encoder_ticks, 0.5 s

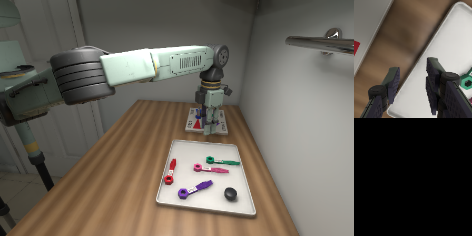R joints 43 110 -94 76 -69 91 20, 820 -33 77, 0 0 -100, 23 -97 0, 34. Torso joints 564. Base. Camera 622 -564 388, 15 88 -45, 99 -16 1
2532,3303,977,2915,1260,3080,2271,34,564,0,0,2048

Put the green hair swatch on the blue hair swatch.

2638,3299,940,2928,1264,3043,2500,34,565,0,0,2048
